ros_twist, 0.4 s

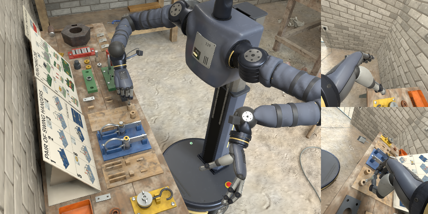R 403 -150 90, 0 0 -100, 21 98 0, 4, tips 18 33 106, 18 59 108, 7 44 66, -10 40 59, -21 40 54. L 447 483 248, 78 -13 -61, -4 -99 15, 96, tips 15 12 123, 21 -106 124, 4 -106 125, -13 -107 122, -28 -104 102. Base. Camera 864 797 1025, -41 -60 -69, -84 54 3

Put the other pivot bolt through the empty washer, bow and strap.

right_twist: {linear: {x: 0.096, y: 0.162, z: 0.068}, angular: {x: 0.01, y: -0.03, z: 0.18}}
right_gripper: {position: 0.000}
right_thumb: {thumb_x: 0.000, thumb_y: 0.000, thumb_z: 0.000}
right_index: {index_x: 0.000, index_y: 0.000, index_z: 0.000}
right_middle: {middle_x: 0.000, middle_y: 0.000, middle_z: -0.005}
right_ring: {ring_x: 0.000, ring_y: 0.000, ring_z: 0.000}
right_little: {little_x: -0.001, little_y: 0.002, little_z: -0.003}
left_twist: {linear: {x: 0.000, y: 0.000, z: 0.000}, angular: {x: 0.00, y: 0.00, z: 0.00}}
left_gripper: {position: 0.096}
left_thumb: {thumb_x: 0.000, thumb_y: 0.000, thumb_z: 0.000}
left_index: {index_x: 0.000, index_y: 0.000, index_z: 0.000}
left_middle: {middle_x: 0.000, middle_y: 0.000, middle_z: 0.000}
left_ring: {ring_x: 0.000, ring_y: 0.000, ring_z: 0.000}
left_little: {little_x: 0.000, little_y: 0.000, little_z: 0.000}
cmd_vel: {linear: {x: 0.000, y: 0.000}, angular: {z: 0.000}}
